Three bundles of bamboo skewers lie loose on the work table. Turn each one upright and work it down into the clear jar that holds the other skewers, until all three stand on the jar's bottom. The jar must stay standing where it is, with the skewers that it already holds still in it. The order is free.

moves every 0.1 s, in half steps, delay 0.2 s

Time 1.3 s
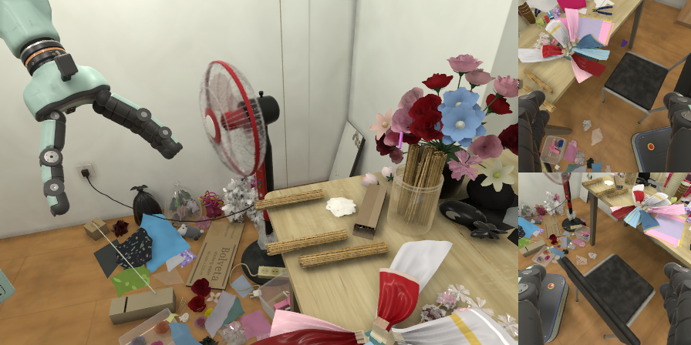C534 R408574230545566561584493446152t500408677i515590678m485590678e312471209 L440563357547577457433500426152t500592677i515409678m485409678e334460392

hold
L505500504502504496500t500496500i500504500m500504500
L514500509506510488500t500493500i500508500m500508500
L525498516510514480500t500490500i500510500m500510500
L533498520515520474500t500490500i500510500m500510500
L538500524520522470500t500491500i500510500m500510500
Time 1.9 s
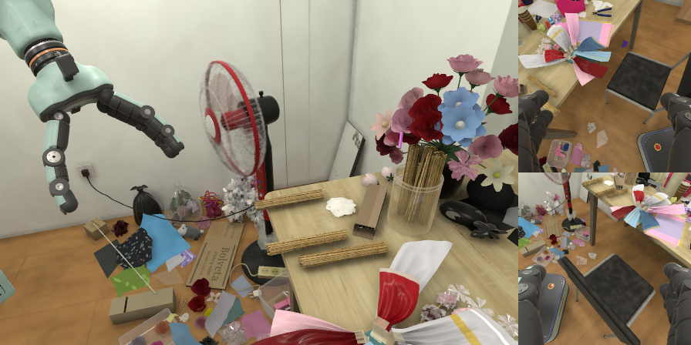C534 R408574230545566561584493446152t500408677i515590678m485590678e312471209 L443563359551575457428509431144t500584677i515418678m485418678e335461396

L539502525523522467500t500493500i500510500m500510500
L539506528527522467500t500494500i500510500m500510500
L536512531533520470500t500494500i500510500m500510500
L535518529536516475500t500493500i500511500m500511500
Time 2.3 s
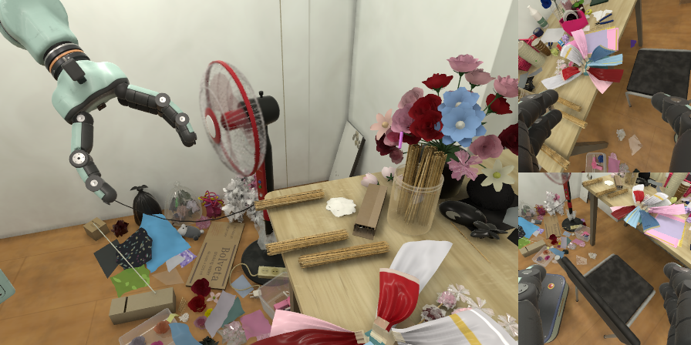C534 R408574230544566561584493446152t500408677i515590678m485590678e312471209 L452563365560569459423536448121t500574677i515431678m485431678e338466407

L533524530539514478500t500493500i500511500m500511500
L531530531541512481500t500492500i500511500m500511500
L530534533545512486500t500492500i500511500m500511500
L530536533546512491500t500491500i500511500m500511500
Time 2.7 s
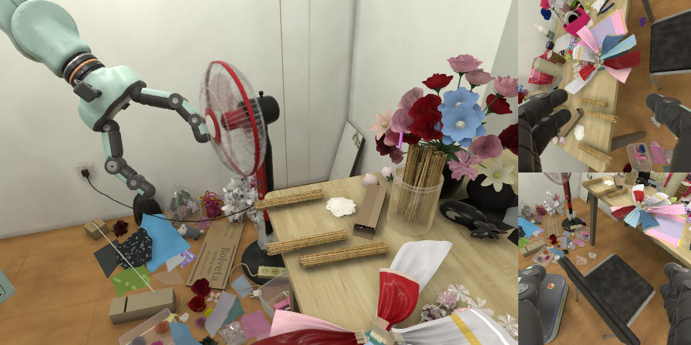C534 R408574230545566561584493446152t500408677i515590678m485590678e312471209 L459568372567568471426561471098t500565677i515444678m485444678e344467410

L530540533546512495500t500491500i500511500m500511500
L530542533546512498500t500491500i500512500m500512500
L528544534547512502500t500492500i500512500m500512500
L529546535546512505500t500491500i500505500m500505500
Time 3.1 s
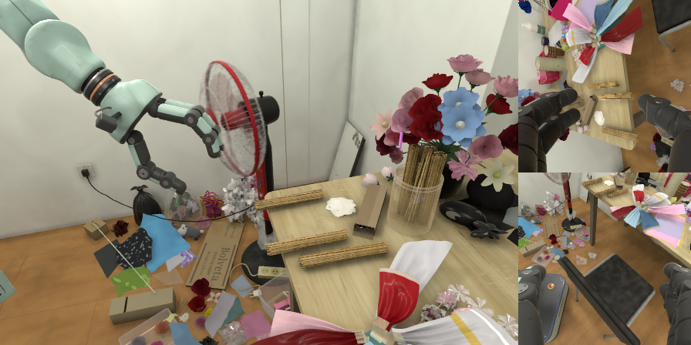C534 R408574230545566561584493446152t500408677i515590678m485590678e312471209 L466577379569572488428569500074t500554677i515458678m485458678e359462402

L528550537546514511500t500490500i500505500m500505500
L529554538544516515500t500489500i500504500m500504500
L529556541540518517500t500489500
L529556545537520519500t500497499i500504499m500504499
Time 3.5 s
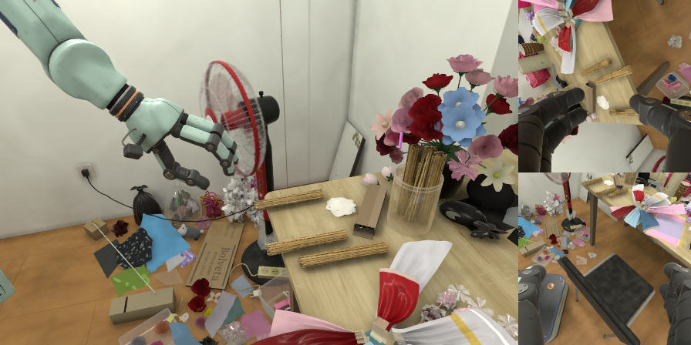C534 R408574230545566561584493446152t500408677i515590678m485590678e312471209 L472587387563577505425559531054t500542677i515466678m485466678e378460389

L529556548534524522500t500492497i500507498m500507498
L529556548531528524500t500499500i500501500m500501500
L529558551525530526500t500498501i500498501m500498501
L530558553521534527500t500500501
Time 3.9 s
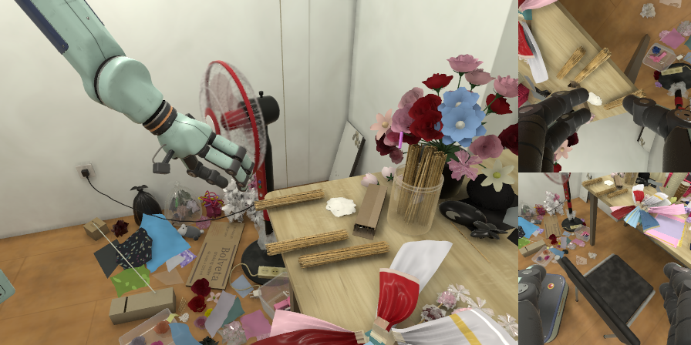C534 R408574230545566561584493446152t500408677i515590678m485590678e312471209 L478600397552584515426536556040t500534676i515471677m485471677e396465382

L528558557517536525500i500498500m500498500
L524556557513536523500
L521552554507536522500
L520550553504536522500
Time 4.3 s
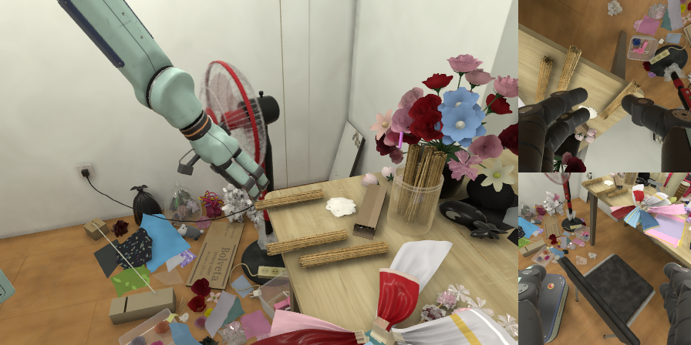C534 R408574230545566561584493446152t500408677i515590678m485590678e312471209 L484612409539591514439514578044t500534677i515468678m485468678e411475381

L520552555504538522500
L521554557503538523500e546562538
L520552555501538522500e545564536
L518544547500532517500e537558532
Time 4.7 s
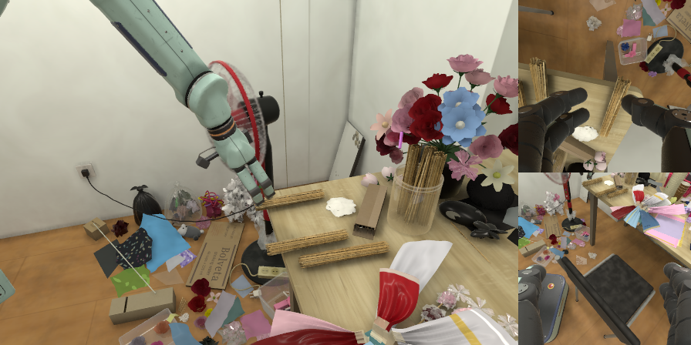C534 R408574230545566561584493446152t500408677i515590678m485590678e312471209 L488624421526596508461503592044t500534677i515468678m485468678e422487389

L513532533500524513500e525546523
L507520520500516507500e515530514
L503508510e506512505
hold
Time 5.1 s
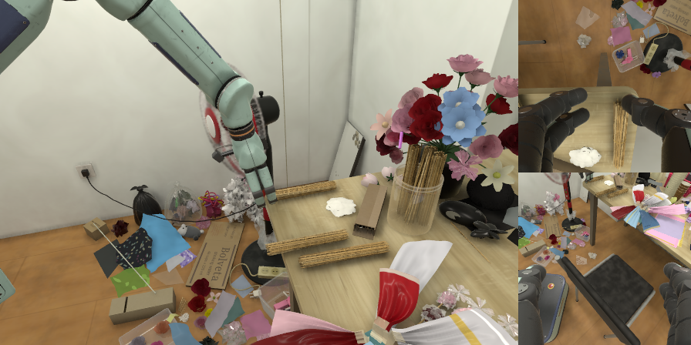C534 R408574230545566561584493446152t500408677i515590678m485590678e312471209 L490632428517599503480500598044t500534677i515468678m485468678e428497394

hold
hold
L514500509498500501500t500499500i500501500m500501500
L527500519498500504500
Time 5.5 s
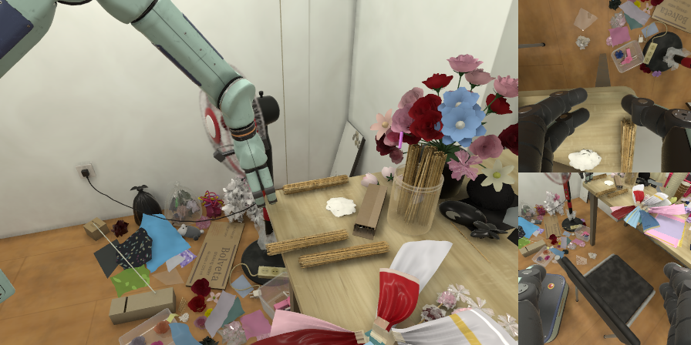C534 R408574230545566561584493446152t500408677i515590678m485590678e312471209 L491632429517598504480500598044t500534677i515468678m485468678e428497395

L540502530499502506500t500495499i500504499m500504499
L549502535499502506500t500499500i500501500m500501500
L550502540499500506500t500499500i500501500m500501500
L548502537499500506500t500494498i500505499m500505499
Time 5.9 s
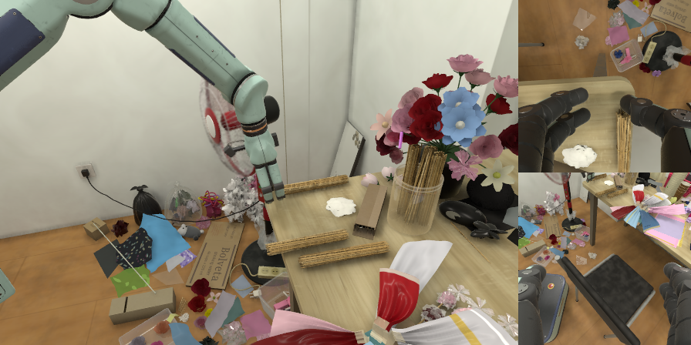C534 R408574230545566561584493446152t500408677i515590678m485590678e312471209 L498632434513599502481500598039t500531676i515470678m485470678e432505396

L539502528499500506500t500499500i500501500m500501500
L526500521t500499500i500501500m500501500
L513500510t500496500i500503500m500503500
Lt500501501i500500501m500500501
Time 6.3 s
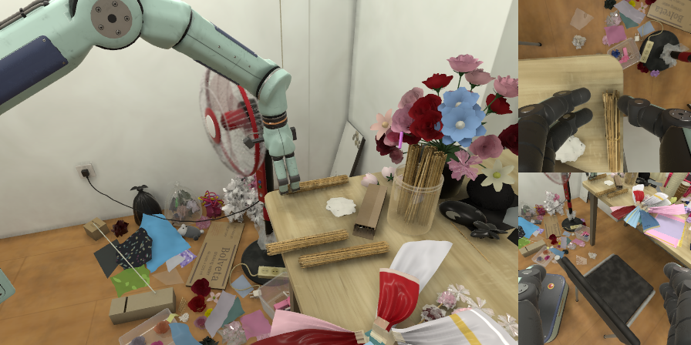C534 R408574230545566561584493446152t500408677i515590678m485590678e312471209 L507632441509600502481500598035t500529676i515472677m485472677e437516398

hold
hold
L509502508500502500500i500499500m500499500
L516508518500504500500
L512516516
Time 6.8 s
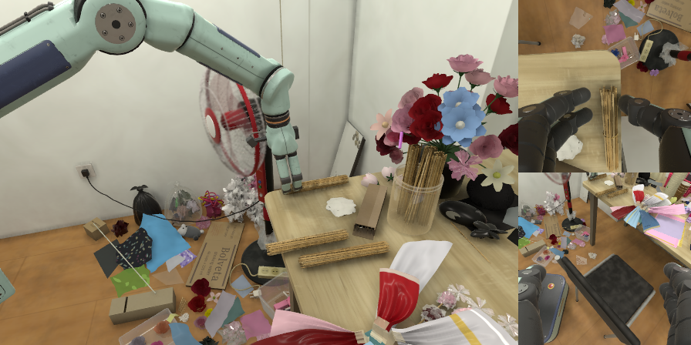C534 R408574230545566561584493446152t500408677i515590678m485590678e312471209 L507632441510600502481500598035t500530677i515472678m485472678e437517399

L505522506
L502522499
L499520498
L500512500
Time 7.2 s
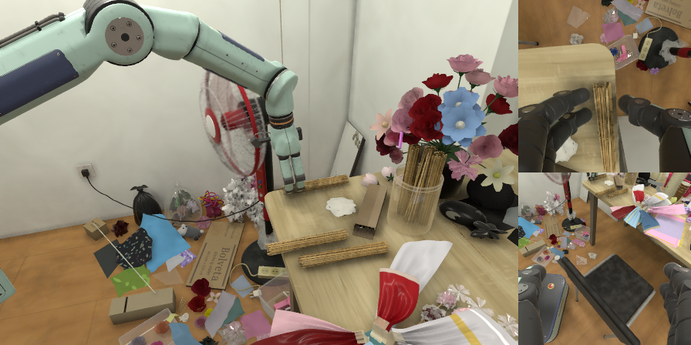C534 R408574230545566561584493446152t500408677i515590678m485590678e312471209 L510636444509600502483500598036t500530677i515471678m485471678e439523400

hold
hold
L502500499t500498500i500502500m500502500
Lt500495500i500505500m500505500
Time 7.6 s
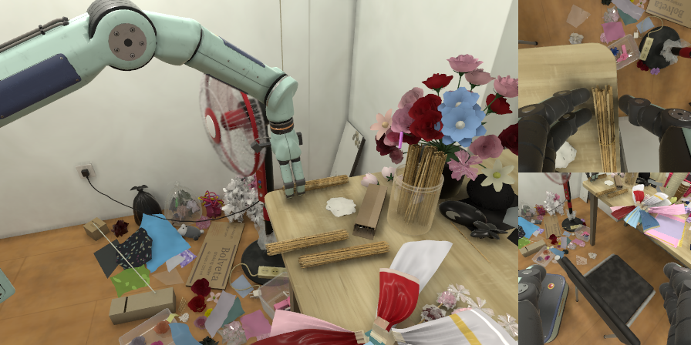C534 R408574230545566561584493446152t500408677i515590678m485590678e312471209 L509638443510600502483500598036t500530677i515471678m485471678e439523400

L502500499t500495500i500505500m500505500
Lt500495500i500505500m500505500
Lt500495500i500505500m500505500
Lt500495500i500505500m500505500
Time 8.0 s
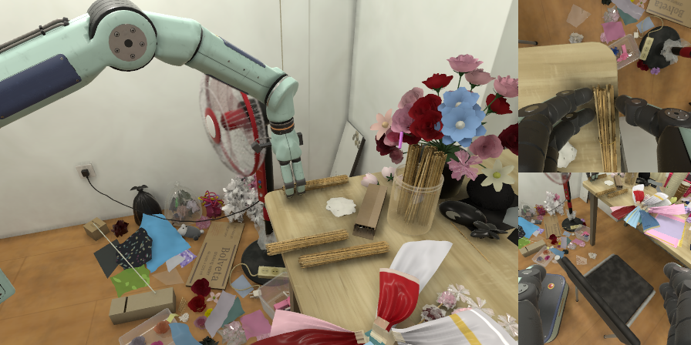C534 R408574230545566561584493446152t500408677i515590678m485590678e312471209 L510638443510600502483500598026t500525677i515476678m485476678e439524400

Lt500496499i500503499m500503499
L500498500t500489496i500509497m500508497
L500484500t500481492i500514494m500514494
L500470500t500480491i500516494m500516494
L500462500t500479491i500517494m500516494
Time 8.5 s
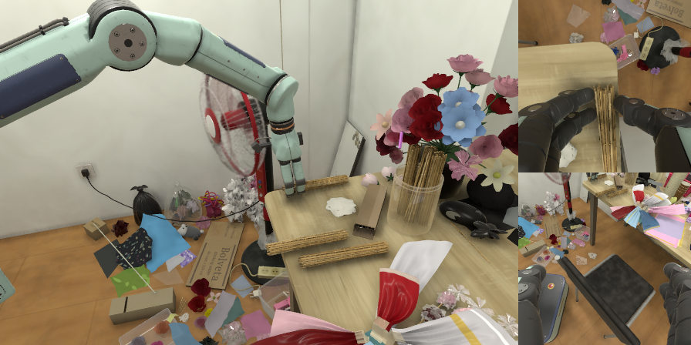C534 R408574230544566561584493446152t500408677i515590678m485590678e312471209 L510637443509600502483500598021t500522677i515478678m485479678e439523400

L499468498
L499482498
L500492500
hold
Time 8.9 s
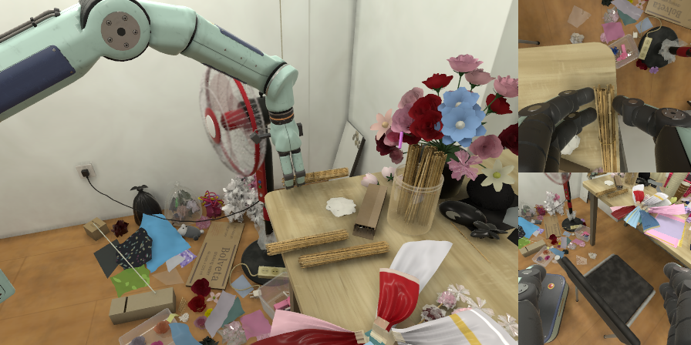C534 R408574230544566561584493446152t500408677i515590678m485590678e312471209 L510631443510600502483500598020t500522676i515478678m485479678e437519400

hold
L500478500
L500454497500498500500
L505434486500484493500
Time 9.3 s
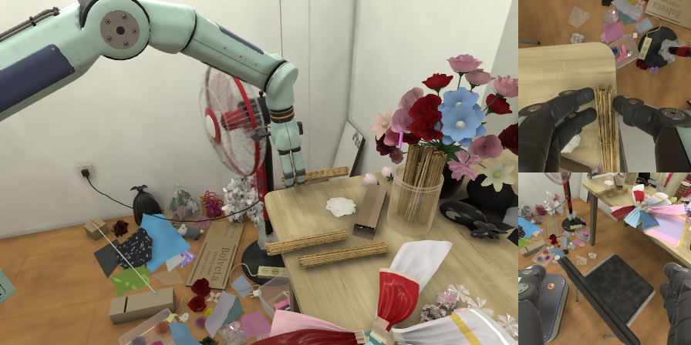C534 R408574230544566561584493446152t500408677i515590678m485590678e312471209 L510629443509600502483500598020t500522676i515478678m485479678e437518399

L511428474500466483500e480428467
L514432462497452477500
L516442455495444474500
L518450454494442472500
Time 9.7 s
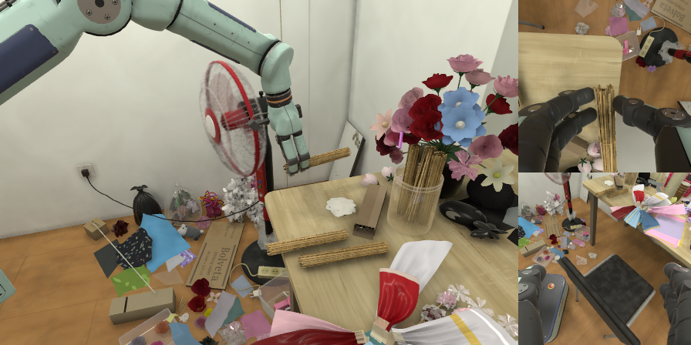C534 R408574230544566561584493446152t500408677i515590678m485590678e312471209 L512615438520598504462504592020t500522676i515478678m485479678e433504393

L521454454493442470500
L519456453490442470500
L519458453487444467500
L519460453487446467500
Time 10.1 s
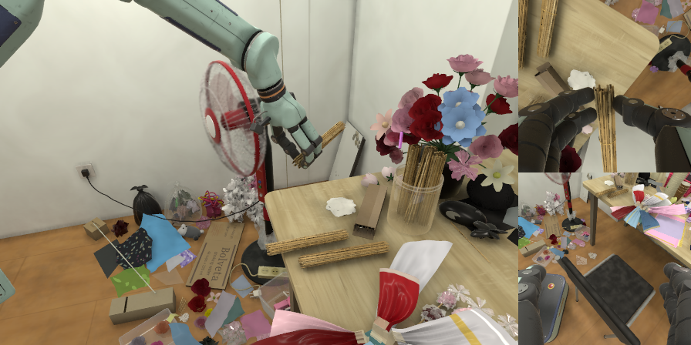C534 R408574230544566561584493446152t500408677i515590678m485590678e312471209 L517605428537592511429521567020t500522676i515478678m485479678e427491384

L519460453485446466500
L521460451483446465500
L519462453482448463500
L519464453481450462500
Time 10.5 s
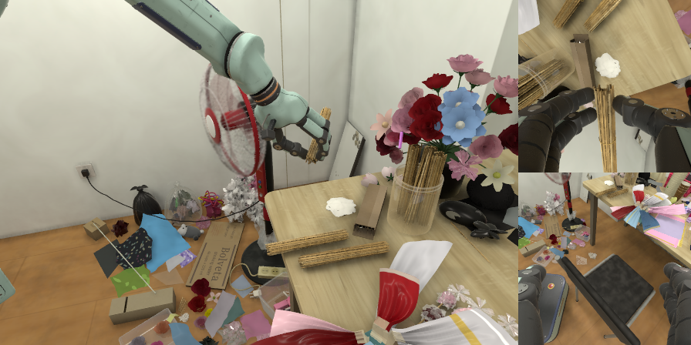C534 R408574230544566561584493446152t500408677i515590678m485590678e312471209 L521596419553582519417546531020t500522676i515478678m485479678e422482376

L519464453481452462500
L521464451480454460500
L524464452479454459500e491490502
L522466453477456457500e498498504
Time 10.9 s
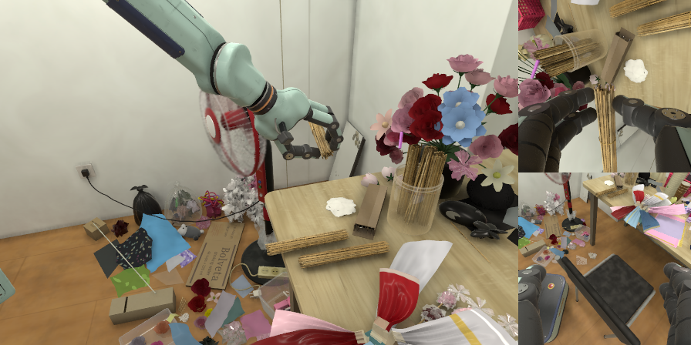C534 R408574230544566561584493446152t500408677i515590678m485590678e312471209 L526588409566569530429571494020t500522676i515478678m485479678e419478370

L523468455478458454500
L525468451477462453500
L525468451477464450500
L527470452479464449500
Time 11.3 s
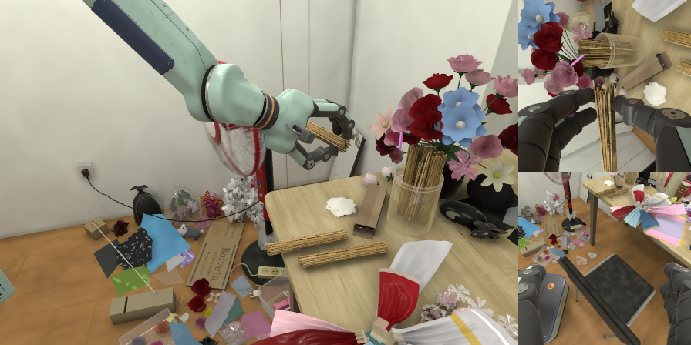C534 R408574230544566561584493446152t500408677i515590678m485590678e312471209 L531580399575552541462585462020t500522676i515478678m485479678e419478369

L528472454480466447500
L529474453480468445500
L531476454481472442500
L533480455482474440500
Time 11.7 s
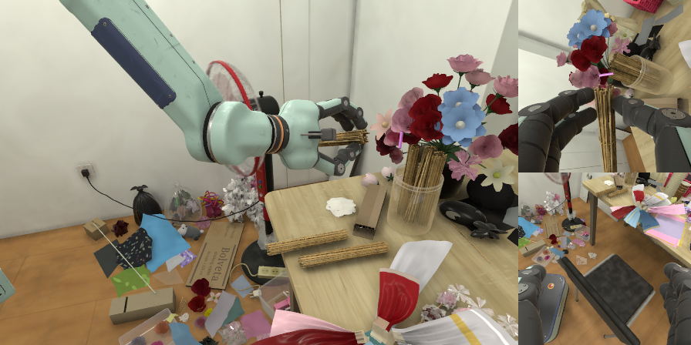C534 R408574230545566561584493446152t500408677i515590678m485590678e312471209 L537573389579530554507583444020t500522676i515478678m485479678e426484360

L535482456485476441500
L535484456488478438500
L536486458492480436500
L538492461496484438500e553610444
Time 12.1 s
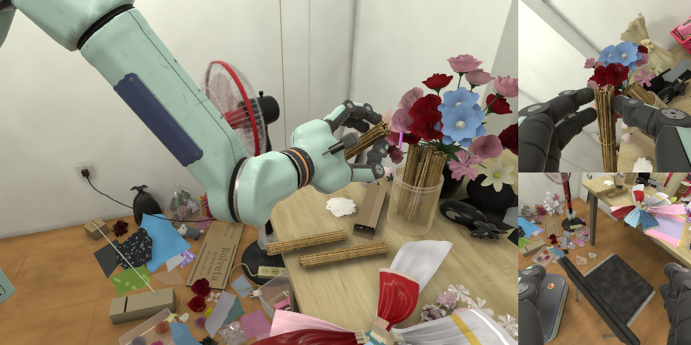C534 R408574230545566561584493446152t500408677i515590678m485590678e312471209 L544569381575504566550562440020t500522676i515478678m485479678e436497347

L538494461501486442500e549618458
L534496469502490446500
L531496471504494452500
L527494472505496456500
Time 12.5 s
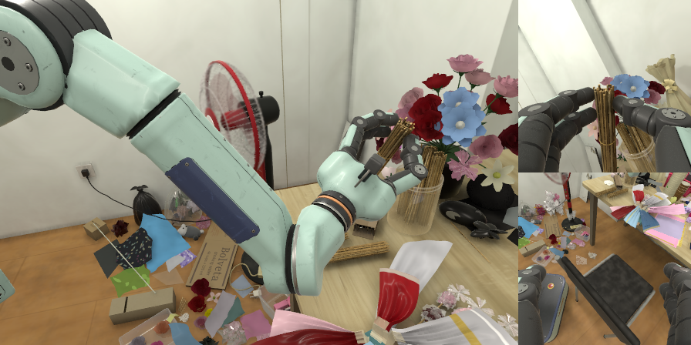C534 R408574230545566561584493446152t500408677i515590678m485590678e312471209 L551566373563476574577533445020t500522676i515478678m485479678e446520336

L521496479503498465500
L515498486503500475500
L507496492
hold
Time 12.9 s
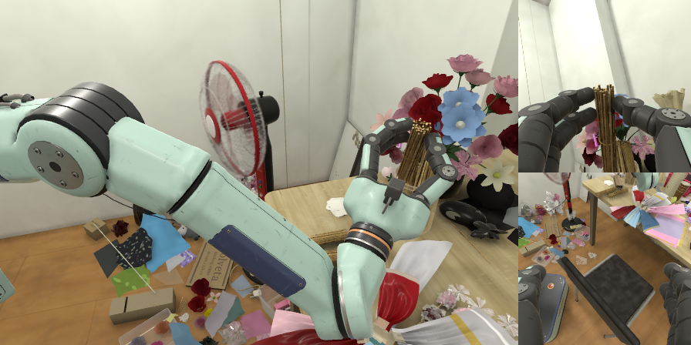C534 R408574230545566561584493446152t500408677i515590678m485590678e312471209 L555565368553459575584513448020t500522676i515478678m485479678e449540331

hold
L500500500502500499500
hold
hold
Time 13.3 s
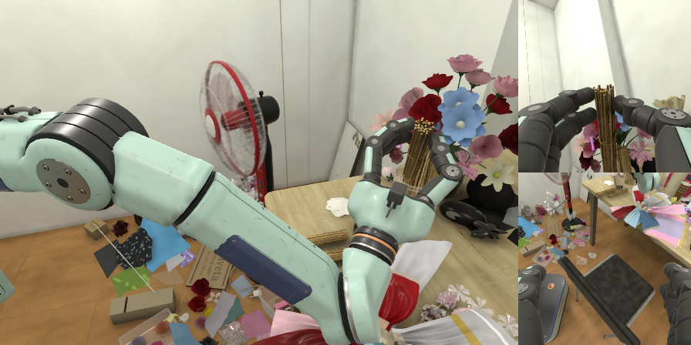C534 R408574230545566561584493446152t500408677i515590678m485590678e312471209 L556565368552458574584512448020t500521676i515478678m485479678e449542331

L506504515
L513510530
L516514538
L516514538
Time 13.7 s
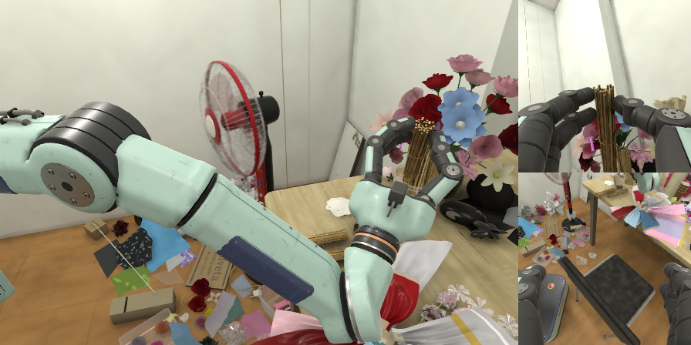C534 R408574230545566561584493446152t500408677i515590678m485590678e312471209 L557566371552457574585512448020t500521676i515478678m485479678e450544333

L515510534
L513510530
L511508524
L510506523
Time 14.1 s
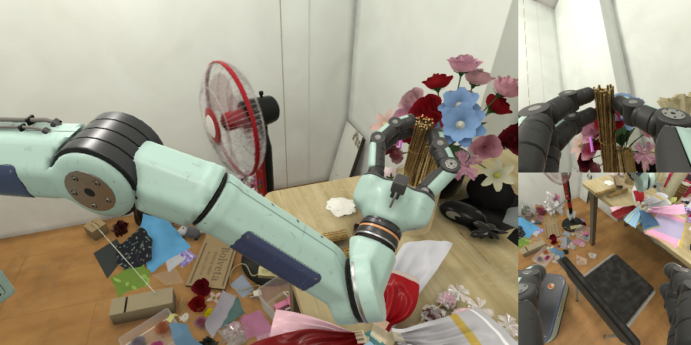C534 R408574230545566561584493446152t500408677i515590678m485590678e312471209 L560568378552457574585512448020t500521676i515478678m485479678e451549337

L509506518
L508508517500500503500
L507512512
L508514507497502502500
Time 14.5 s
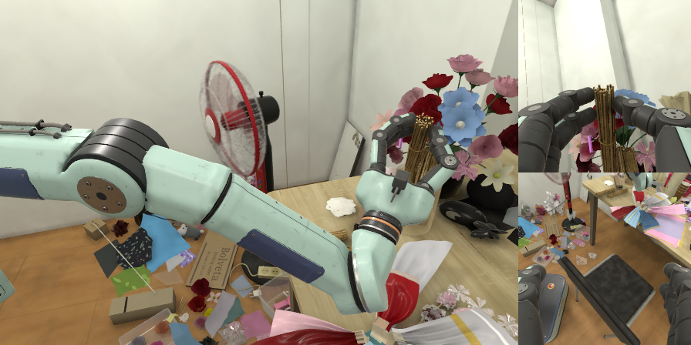C534 R408574230545566561584493446152t500408677i515590678m485590678e312471209 L562570382552458574584512448020t500521676i515478678m485479678e452552339

L508518507495502504500
L508514507496502505500
L506518508496502505500
L507518510496502505500
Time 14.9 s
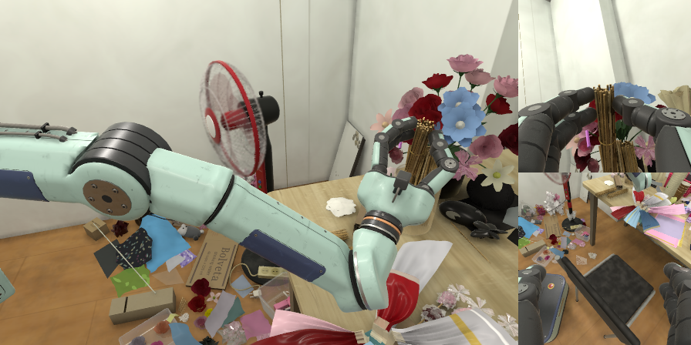C534 R408574230545566561584493446152t500408677i515590678m485590678e312471209 L564573384554461575584513447020t500521676i515478678m485479678e452553340

L506520511494502505500
L506520511492502506500
L507520510495502506500
L509522508495502506500
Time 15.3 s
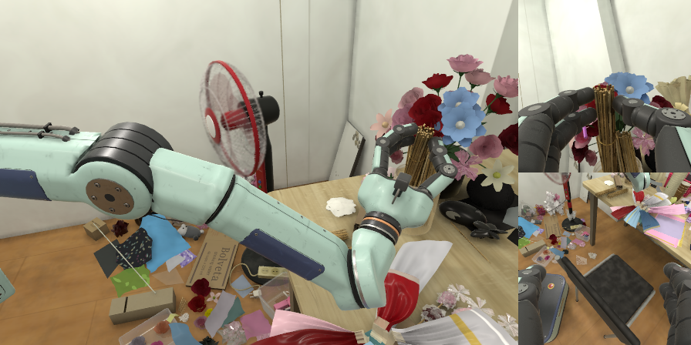C534 R408574230544566561584493446152t500408677i515590678m485590678e312471209 L565578386556466575582514445020t500521676i515478678m485479678e452553341

L509524508
L509522508495502504500
L512522509495502506500
L512518509495502506500
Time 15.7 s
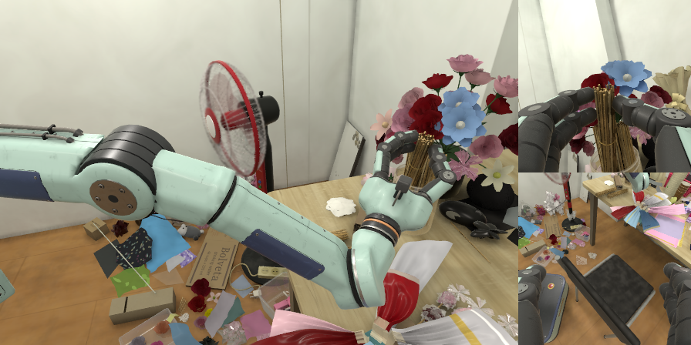C534 R408574230545566561584493446152t500408677i515590678m485590678e312471209 L567583388558470576581515444020t500521676i515478678m485479678e452556343

L511520512494500509500
L511520512493500510500
L512518513491502512500
L514514512492502513500
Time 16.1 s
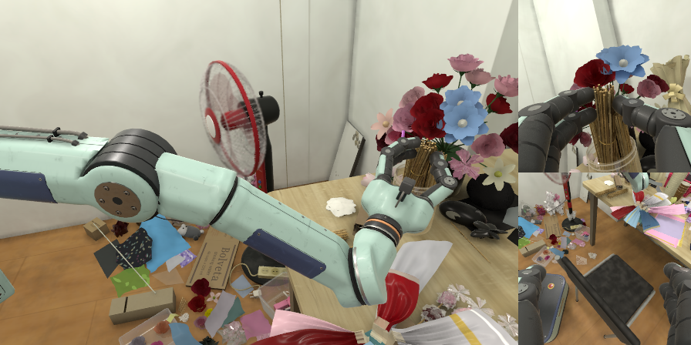C534 R408574230545566561584493446152t500408677i515590678m485590678e312471209 L570588390560477577580518443020t500521676i515478678m485479678e452557344

L513514510491502514500
L512516509492502513500
L509518508494502512500
L506522505497504510500
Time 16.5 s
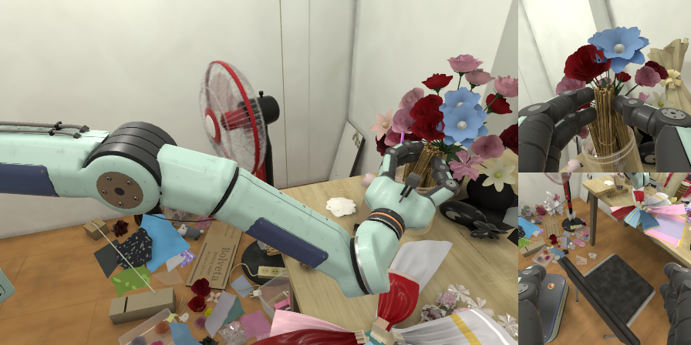C534 R408574230544566561584493446152t500408677i515590678m485590678e312471209 L572591392562487577578522441020t500521676i515478678m485479678e453555346

L506522505498504507500
L503524508495504506500
L500522510492506503500
L497516512490508500500
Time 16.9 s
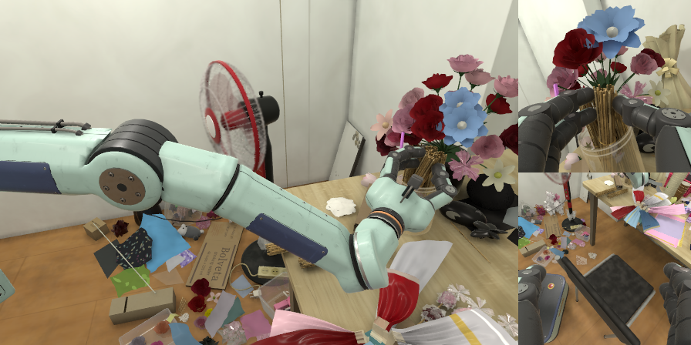C534 R408574230545566561584493446152t500408677i515590678m485590678e312471209 L574596394565493576575525438020t500521676i515478678m485479678e453555347

L494512515489508498500
L489506518487510500500
L486506521486512498500
L487500522486512498500
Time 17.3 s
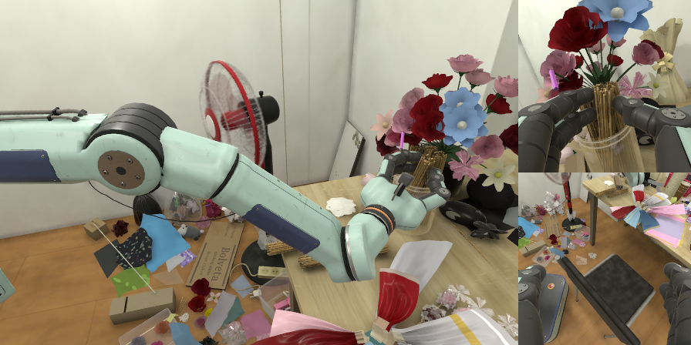C534 R408574230544566561584493446152t500408677i515590678m485590678e312471209 L573600396569499572571519432020t500521676i515478678m485479678e453547350

L490502523486512498500
L491500522487510500500
L492502519489508498500
L493500518490508497500
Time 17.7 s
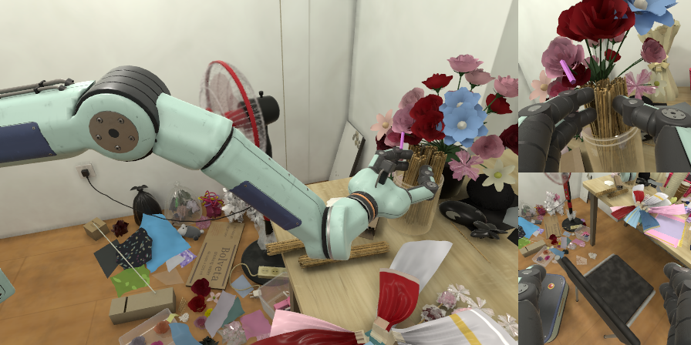C534 R408574230544566561584493446152t500408677i515590678m485590678e312471209 L570600401575505566565511425020t500521676i515478678m485479678e452537354

L493502518492508499500
L496502518492508499500
L496502515492508499500
L498502514493506500500
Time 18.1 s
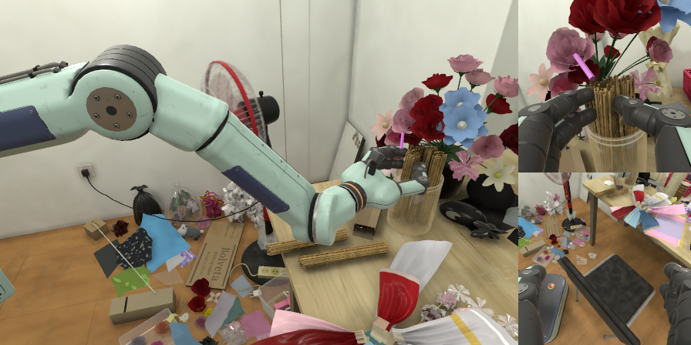C534 R408574230544566561584493446152t500408677i515590678m485590678e312471209 L569601404579508561560505420020t500521676i515478678m485479678e451533358

L498504511496504501500
L499502508494504499500
L498500507
hold
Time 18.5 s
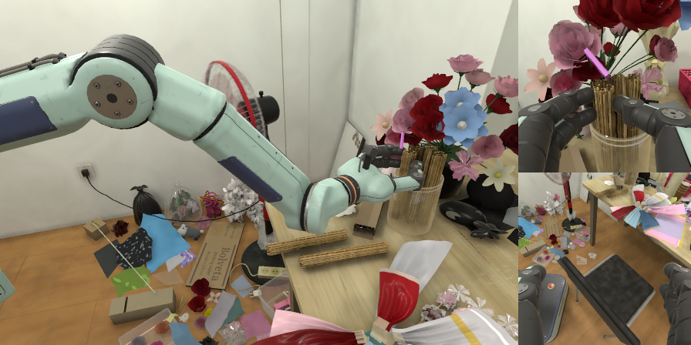C534 R408574230544566561584493446152t500408677i515590678m485590678e312471209 L569602407581510557557501418020t500521676i515478678m485479678e451531361

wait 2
L500500500t500490496i500509497m500509497
L500500500t500499500i500501500m500501500
Lt500501500i500499500m500499500
hold
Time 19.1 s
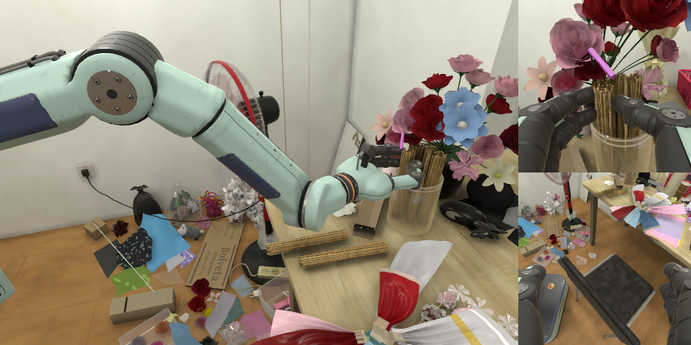C534 R408574230544566561584493446152t500408677i515590678m485590678e312471209 L569601407582510557557501418022t500523677i515478678m485478678e451530361

Lt500500499i500499500m500499500
Lt500500499i500499500m500499500
Lt500505500i500495500m500495500
Lt500506500
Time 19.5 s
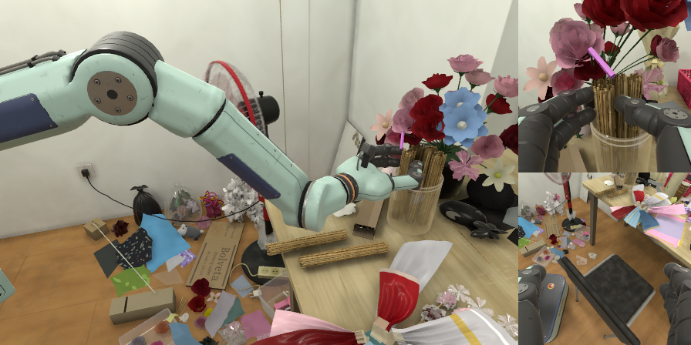C534 R408574230544566561584493446152t500408677i515590678m485590678e312471209 L569601407582510557557501418025t500524676i515476678m485476678e451530361

Li500497500m500497500
Lt500501500
hold
hold
L494500495
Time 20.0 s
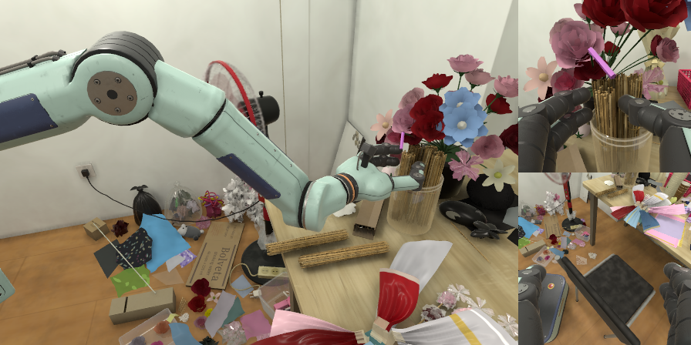C534 R408574230544566561584493446152t500408677i515590678m485590678e312471209 L569601407582510557557501418034t500529676i515472678m485472678e451530361

L482500486
L469498479
L462496473
L453494468497500500500
L438492462494498499500
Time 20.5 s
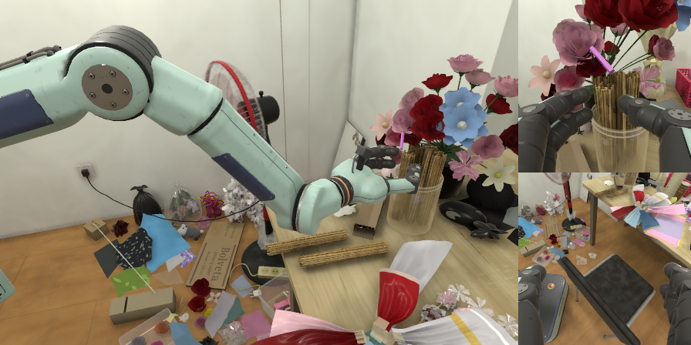C534 R408574230544566561584493446152t500408677i515590678m485590678e312471209 L564601404582511557557501418034t500529676i515472678m485472678e450525359

L427490460480492497500
L421492465460484493500
L422494474446478491500
L427496483443474491500
